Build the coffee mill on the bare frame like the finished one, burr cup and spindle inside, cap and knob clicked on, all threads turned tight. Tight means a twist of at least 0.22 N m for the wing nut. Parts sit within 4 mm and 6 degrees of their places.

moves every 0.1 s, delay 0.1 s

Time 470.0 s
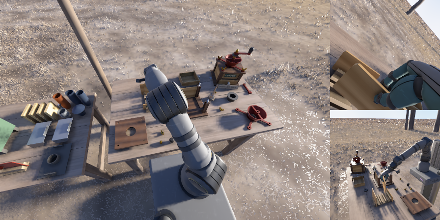C555 R492637398500600505509495600002t512532605i518546605m502547605e508562300 E489554

R544475499499522500500
R545477499499523500500
R546479499499523500500
R547481499499522500500
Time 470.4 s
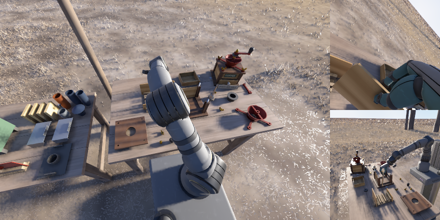C555 R507628398501600504535496593002t512532605i518546605m502547605e509559296 E489554

R547483499499522500500
R548484499499522499500
R548485499499522499500
R549486498499522500500
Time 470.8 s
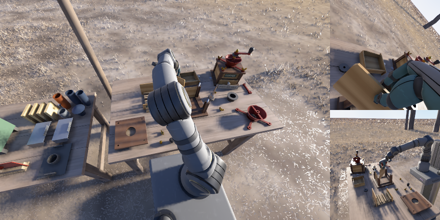C555 R524622397501600502559497581002t512532605i518546605m502547605e510559296 E489554

R549487498500522500500
R549488498500522500500
R549489499499523500500
R549491499499523500500
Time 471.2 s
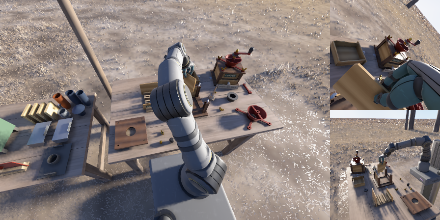C555 R541618396502600502579498562002t512532605i518546605m502547605e511560299 E489554

R550493499499522500500
R550497498500522500500
R550499498500522500500
R546506498500521501500
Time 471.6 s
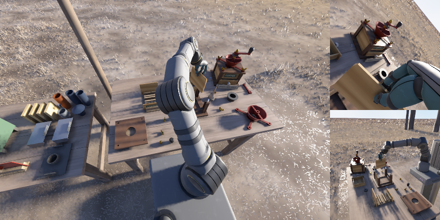C555 R560616395501600500594498534002t512532605i518546605m502547605e515564308 E489554

R540512499500519500500
R527522499500514500500
R514529500500509500500
R505532500
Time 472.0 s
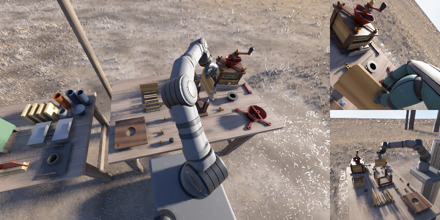C555 R571623394501600500599499516002t512532605i518546605m502547605e517569314 E489554

R501529500
R501519500
R500509500
hold
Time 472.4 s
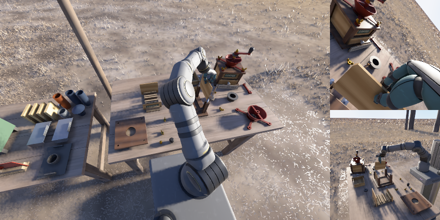C555 R572630395501600500599499515002t512532605i518546605m502547605e516571316 E489554

hold
hold
R501500500499500500500
R500501501
R500504501
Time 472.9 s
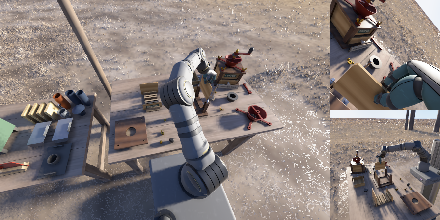C555 R571631395501600500599499515002t512532605i518546605m502547605e516572316 E489554

R500507500
hold
R501503500
hold
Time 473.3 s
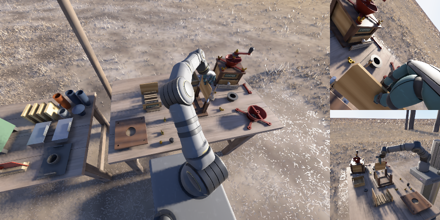C555 R571633395501600499599499515002t512532605i518546605m502547605e516572317 E489554

hold
hold
R500514500
R500528500
